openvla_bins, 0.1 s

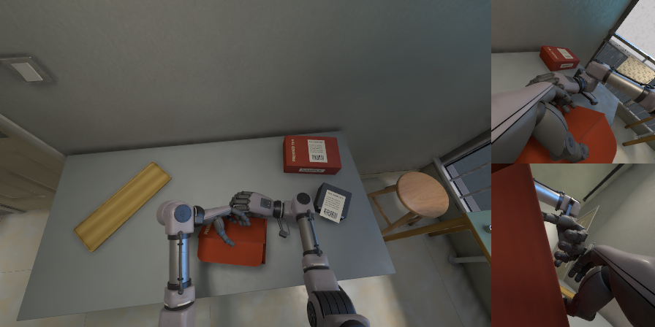R -33 180 800, -80 25 54, -58 -54 -61, 39, tips 16 21 124, 23 74 125, 5 74 125, -13 75 122, -34 75 110. L -23 225 693, 62 76 18, -53 58 -62, 67, tips 13 -7 124, 24 -89 125, 5 -89 125, -15 -89 121, -37 -89 109. Base. Head 0 63. Camera 905, 0 -45 -89

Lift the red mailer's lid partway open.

128 128 128 128 128 128 142 128 128 128 128 128 128 128 128 128 128 128 128 128 128 128 128 128 128 128 128 128 140 128 129 128 128 128 128 128 128 128 128 128 128 128 127 128 128 128 128 128 128
